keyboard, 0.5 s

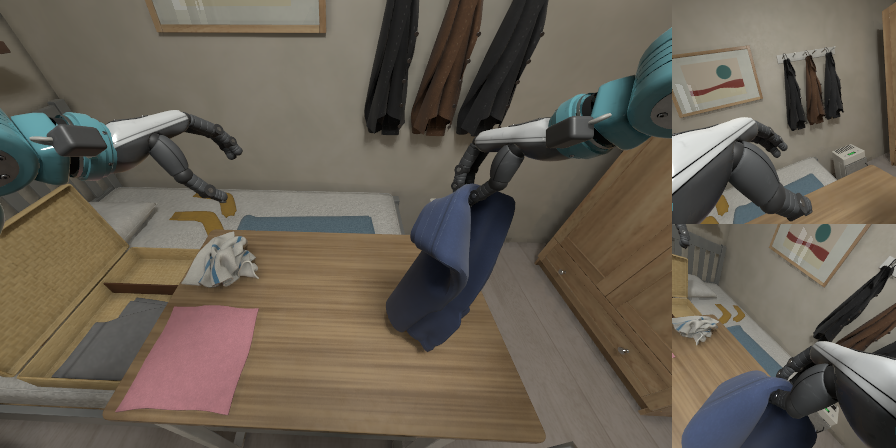R 206 228 316, -17 99 1, -21 -4 98, 1, tips 19 40 123, 25 58 125, 4 55 125. L -166 192 332, 56 79 27, -3 34 -94, 70, tips 15 -4 125, 21 -90 125, 4 -89 126. Base. Head -10 42. Camera 950, 0 67 74, 100 0 0

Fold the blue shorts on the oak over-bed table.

R> d52 f2 s31 q5 l3 x1 L> x1
